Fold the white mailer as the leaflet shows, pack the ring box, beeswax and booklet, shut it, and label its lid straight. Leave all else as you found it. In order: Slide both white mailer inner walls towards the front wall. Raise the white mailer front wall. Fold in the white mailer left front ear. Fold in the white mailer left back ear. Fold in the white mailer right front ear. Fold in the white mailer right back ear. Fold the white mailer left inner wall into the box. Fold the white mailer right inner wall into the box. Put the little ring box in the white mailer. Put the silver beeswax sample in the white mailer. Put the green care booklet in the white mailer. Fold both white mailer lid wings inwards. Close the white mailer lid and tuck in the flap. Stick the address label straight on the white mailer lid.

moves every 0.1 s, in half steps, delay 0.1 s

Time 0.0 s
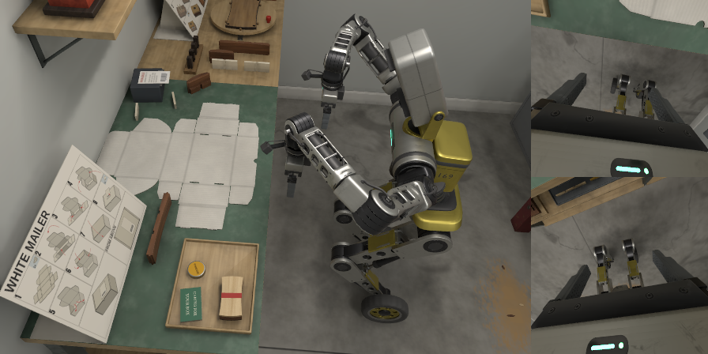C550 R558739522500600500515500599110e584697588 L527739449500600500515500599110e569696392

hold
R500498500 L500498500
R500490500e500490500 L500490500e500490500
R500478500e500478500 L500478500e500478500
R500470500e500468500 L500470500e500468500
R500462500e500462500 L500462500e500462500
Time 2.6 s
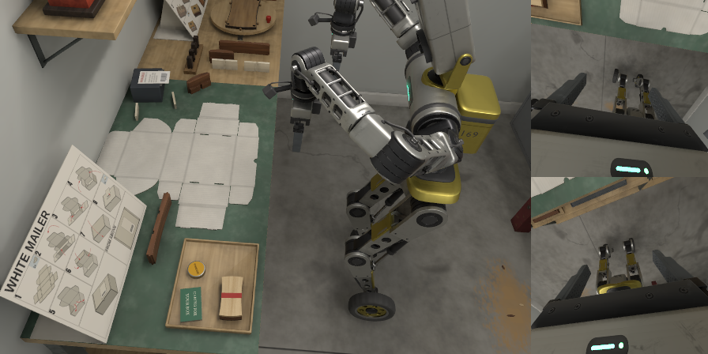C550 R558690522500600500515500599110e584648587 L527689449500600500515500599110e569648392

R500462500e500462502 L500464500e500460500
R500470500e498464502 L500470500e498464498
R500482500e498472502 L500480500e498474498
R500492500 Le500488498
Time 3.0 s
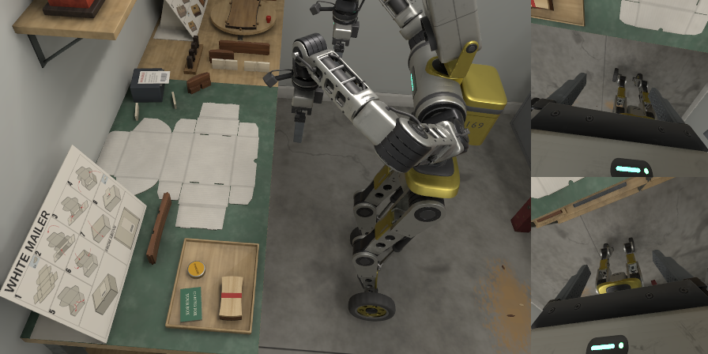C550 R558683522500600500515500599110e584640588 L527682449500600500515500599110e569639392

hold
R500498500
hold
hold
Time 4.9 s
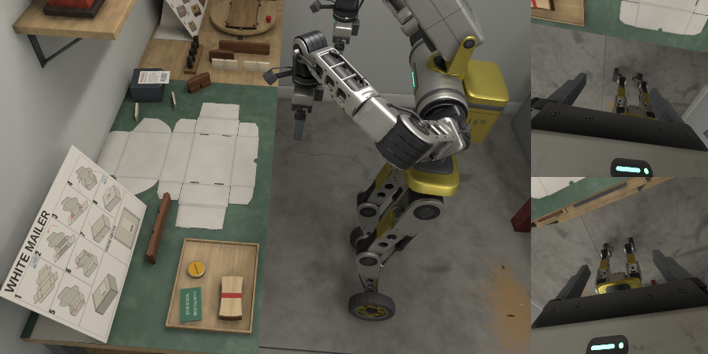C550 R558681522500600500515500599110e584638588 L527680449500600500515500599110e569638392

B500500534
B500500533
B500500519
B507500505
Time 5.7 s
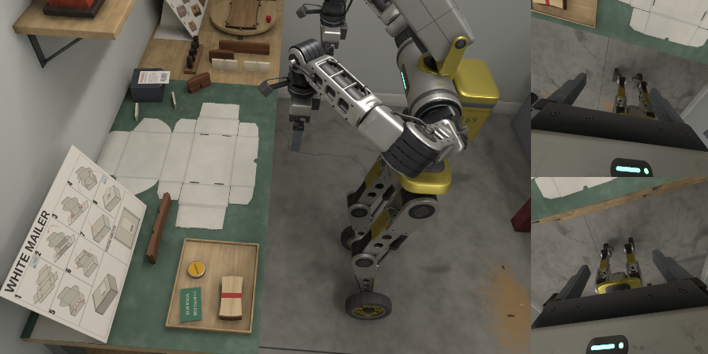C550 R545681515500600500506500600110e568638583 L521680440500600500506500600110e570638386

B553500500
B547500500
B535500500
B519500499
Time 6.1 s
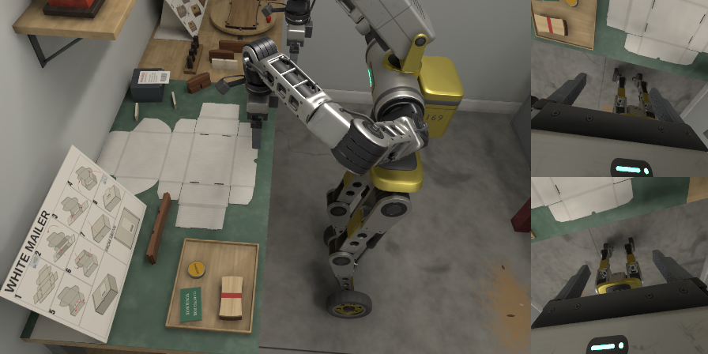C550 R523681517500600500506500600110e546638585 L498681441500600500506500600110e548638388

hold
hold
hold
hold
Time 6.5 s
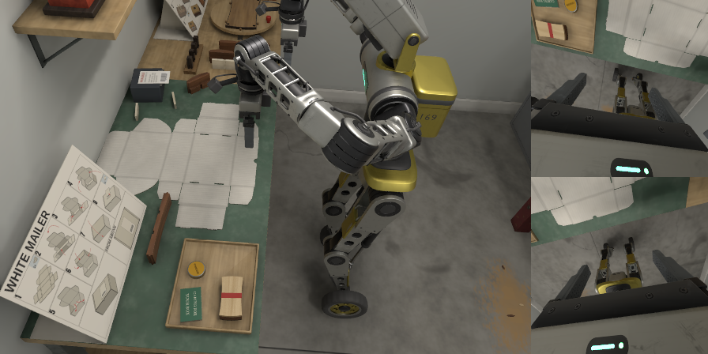C550 R521681517500600500506500600110e541638585 L496680442500600500506500600110e543638388

hold
hold
hold
hold
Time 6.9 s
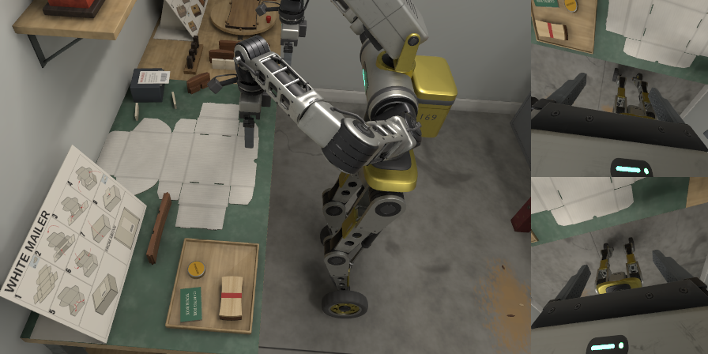C550 R521681517500600500506500600110e541638585 L496680442500600500506500600110e543638388

R502502496498502498500
R507504488494506492500
R515506479487510487500
R520508473483514481500
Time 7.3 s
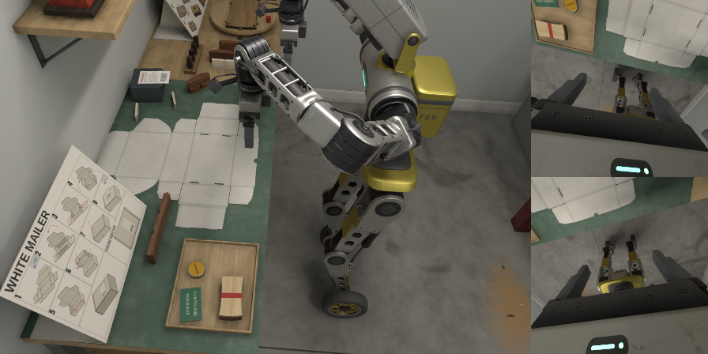C550 R522682515504600497509503600110e541639585 L496680442500600500506500600110e543638388

R524506466480520475500
R529502458476526469500e484532505
R533498450474530462500e480540505
R537490446471534454500e480542503
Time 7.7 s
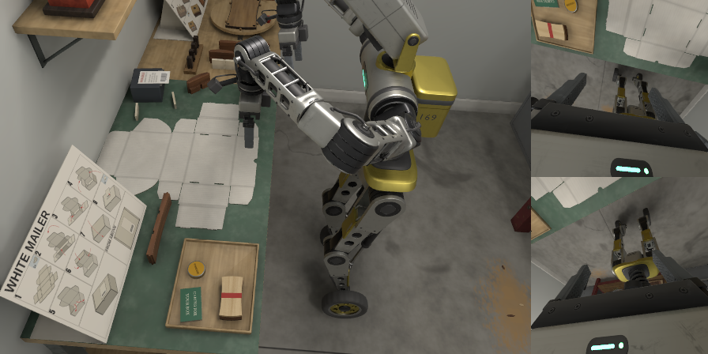C550 R528683507521595479527515595110e538643586 L496680442500600500506500600110e543638388

R539480442471538446500e482546507
R534468440472544436500e482552507
R526452440473546425500e482560507
R517438445475548415500e487562509
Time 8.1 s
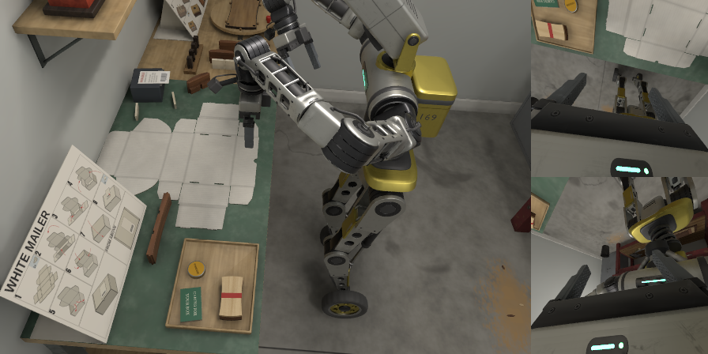C550 R535677494548573450561514578110e534653587 L496680442500600500506500600110e543638388

R501426452478548405500e491566511
R482416461481546393500e493570508
R456410473485542381500e494578506
R429410488486536371500e500582508
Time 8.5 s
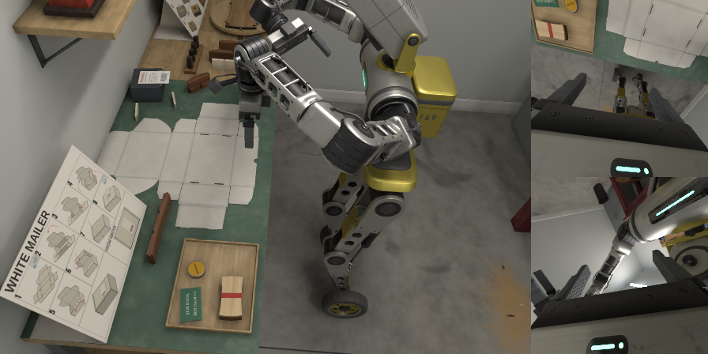C550 R534661485560521423579469553110e532667589 L496680442500600500506500600110e543638388

R400418506488530363500e509584511
R373436524487522355500e515584511
R348464541483512349500e518586507
R329498557476504343500e524584507
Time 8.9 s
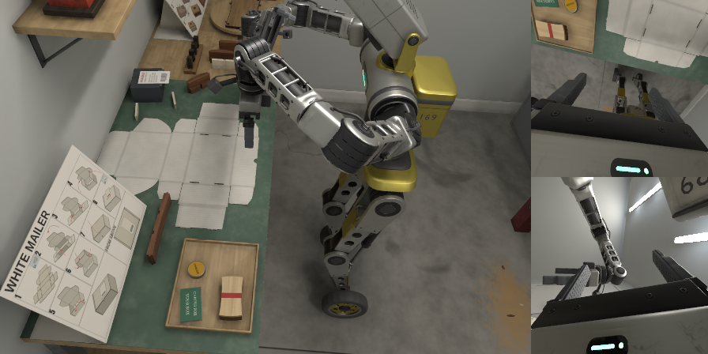C550 R511645487532461414522415547110e533684591 L496680442500600500506500600110e543638388

R322534569472498343500e531578508
R324570573471494346500e532570506
R334602570467492352500e530560504
R351626561467494360500e526548500
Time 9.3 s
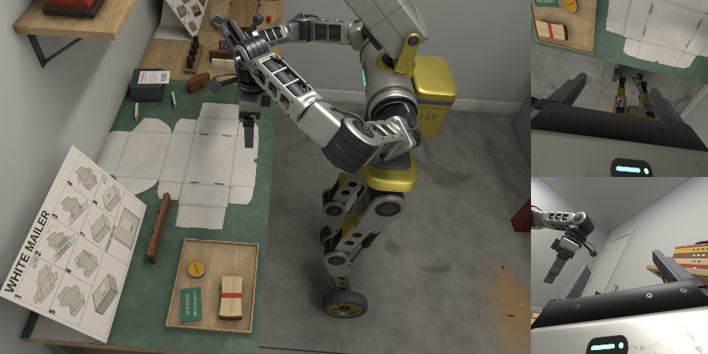C550 R473655501471441424435454560110e539700592 L496680442500600500506500600110e543638388

R373638552468498368500e518534499
R394638543472502377500e510520497
R414632537477508389500
R432620538478514401500
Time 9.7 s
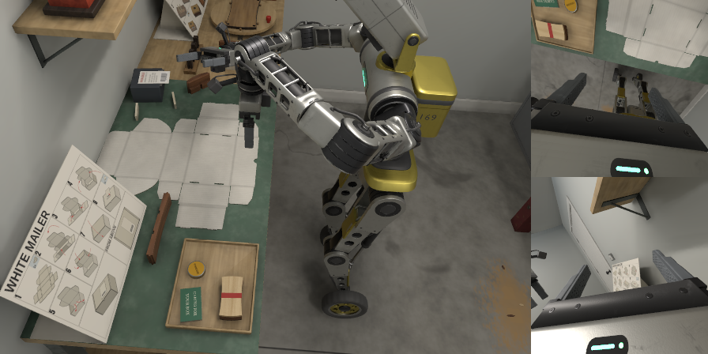C550 R447684512429476434431539561110e543708592 L496680442500600500506500600110e543638388

R450614539480520409500e494500492
R463604544485524415500e490492495
R473594550485530421500e488488495
R485588551485534427500e488490493
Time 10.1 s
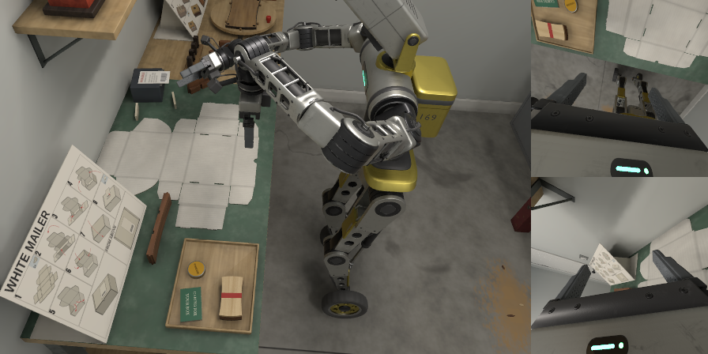C550 R437707521418520447481579559110e542708591 L496680442500600500506500600110e543638388

R495580554486538433500e490490495
R505572556488540439500e490490495
R511564555489542445500e490488495
R517556553491544448500
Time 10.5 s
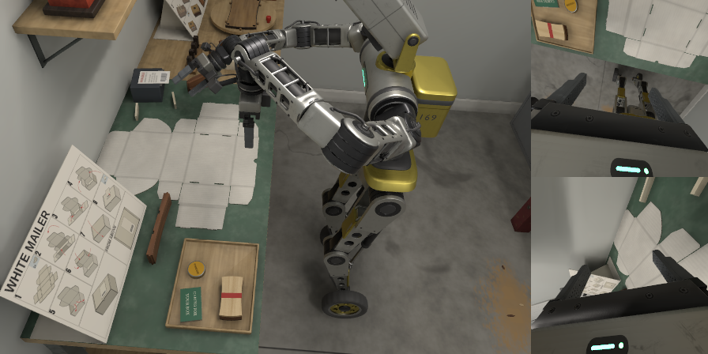C550 R437724533423555466536580548110e540706590 L496680442500600500506500600110e543638388

R523548553493544452500
R527540548493542458500
R527534544496538464500
R527528540496536470500
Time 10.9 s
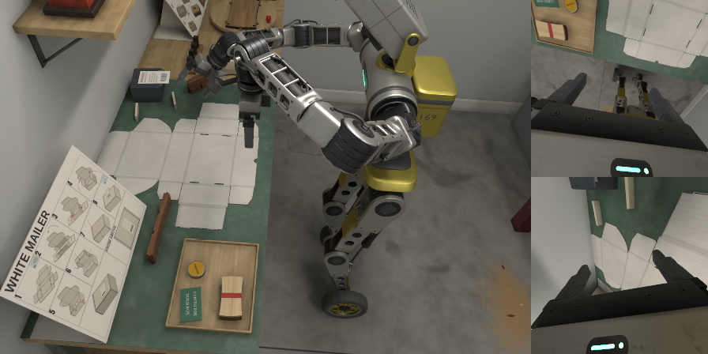C550 R441733542436575482569566528110e538704588 L496680442500600500506500600110e543638388

R526520536498534474500
R526516530501530476500e494486500
R522512525501524480500e494486500
R519510521499520486500
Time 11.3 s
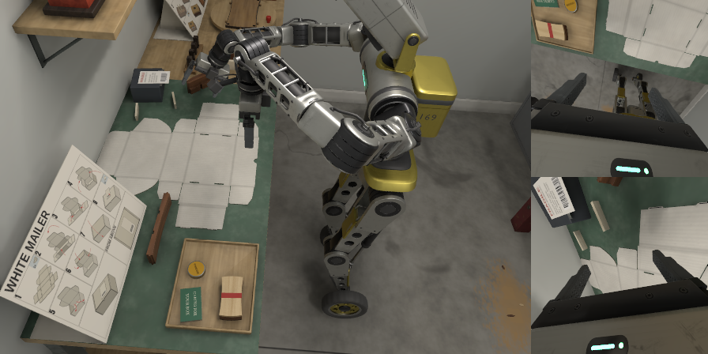C550 R447738551451587497587549506110e536702588 L496680442500600500506500600110e543638388

R515506515499516490500
R511504511502512492500
R504502506
hold
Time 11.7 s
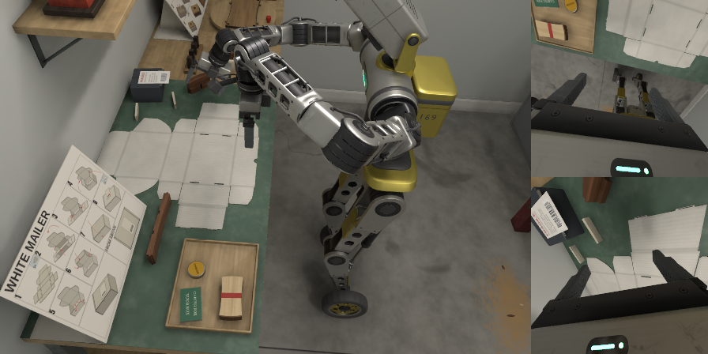C550 R450739554458591502590542496110e536702588 L496680442500600500506500600110e543638388

R500500502500500500500
hold
hold
L484520499504486504500
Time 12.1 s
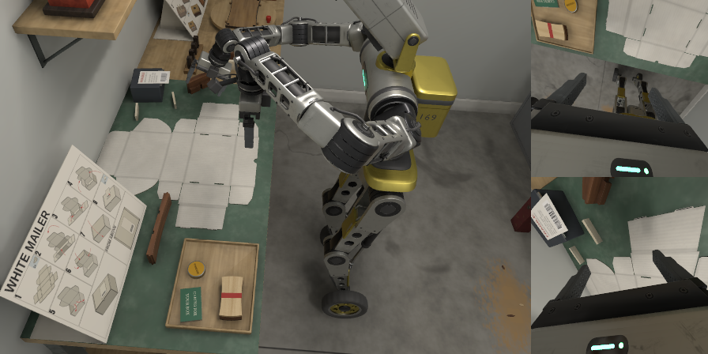C550 R450739554458591502591542496110e536702588 L496680442500600500506500600110e543638388

L468538498506472506500
L460548494508466506500
L460546494508464507500
L462546496508464507500
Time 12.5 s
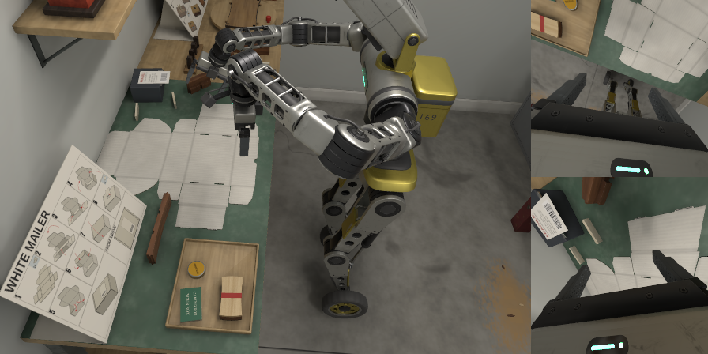C550 R450739554458591502591542496110e536702588 L489688441496600504487495599110e542641387

L462546498508466507500
L460546496506466508500e494510498
L460546494506466508500
L460544496509466509500
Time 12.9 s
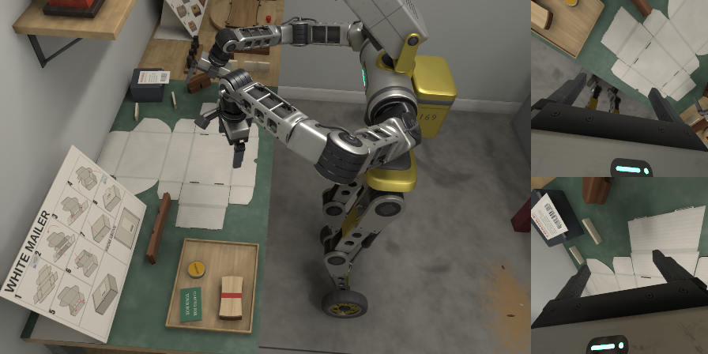C550 R450739554458591502590542496110e536701588 L482697440490599508465489593110e540644386

L462544496508466507500
L460544494508466507500
L460546494508466507500
L460546494508464507500
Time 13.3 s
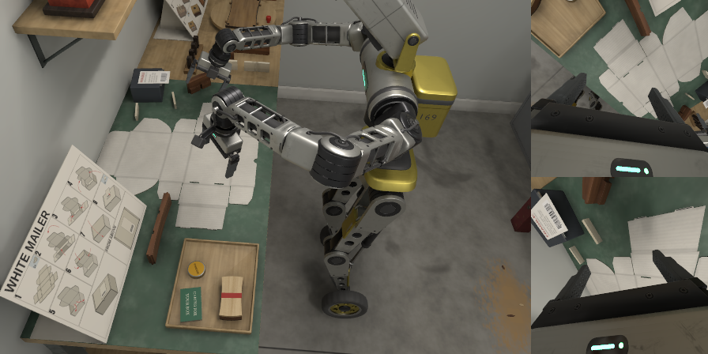C550 R450739554458591502590542496110e536701588 L472708439481598510441480578110e537648387

L462544494508464507500e487510509
L462544496507466510500
L460544496507466510500e482522507
L460546494508466507500e480534505
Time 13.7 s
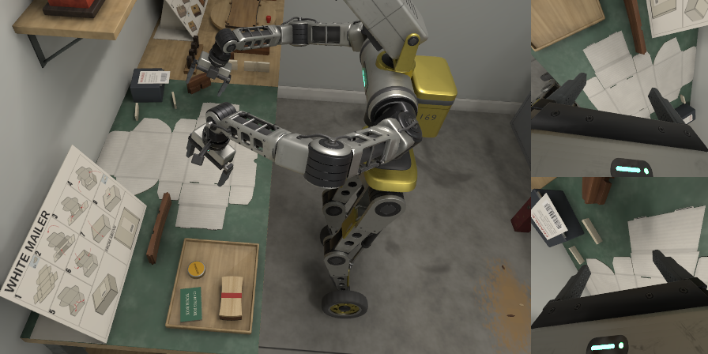C550 R450739554458591502590542496110e536702588 L464718438473596509424473559110e534650388

L459544492508466507500
L462544494508466507500
L462544494508466507500
L461546492508466507500
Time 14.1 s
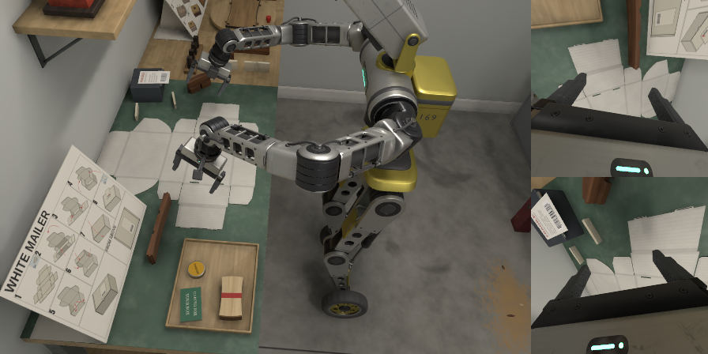C550 R450739554458591502590542496110e536702588 L455727437466594508413465535110e530656390

L461544492506466508500
L464542494506466508500e481534515
R500500500 L466538496506470508500
L478526495504480506500
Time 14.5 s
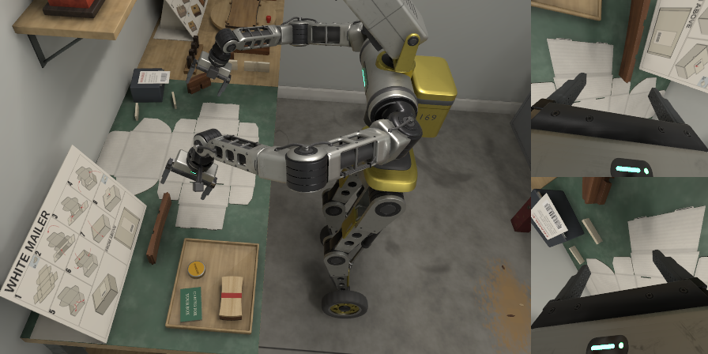C550 R450739554458591502590542496110e536702588 L448736436460592504409460514110e525662394

L490510497
hold
L500500500500500500500
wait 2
R498508500500500500467 L498508500500500500467
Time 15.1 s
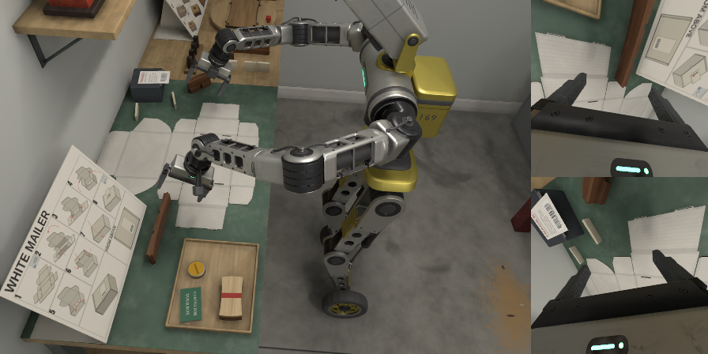C550 R450739554458591502590542496110e536702588 L445739435458591502410458505110e524665396

R498516500500500500460 L496518500500500500460
R498522500500500500460 L496522500500500500460
R496522500500500500460 L496520500500500500460
R496520498500500500460 L496520500500500500460
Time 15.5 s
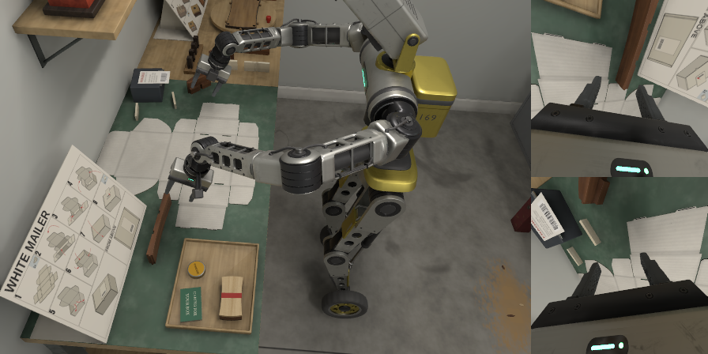C550 R450743554458591502590542496056e536703587 L444743435458591502410458504048e523667396

R496522498500502500460 L494522500500500500467
R492528500 L492526500
R488534501500500500500 L488534501
R484538501 L486540501
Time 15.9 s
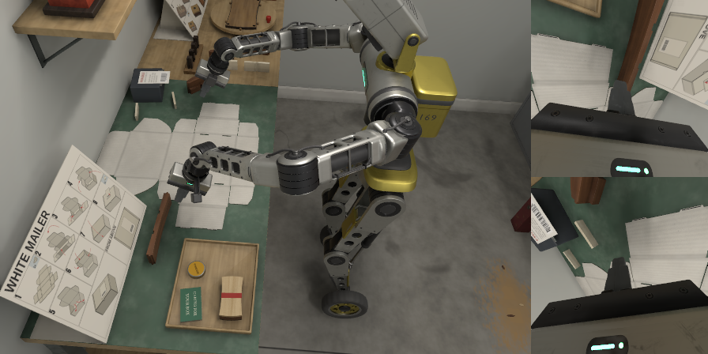C550 R448748554458591502590542495000e536705586 L443748435458591502409458504000e522669398

R480542501 L484544501
R478546501 L482546501e485526525
R478548501 L480546501
R480546501 L482544501
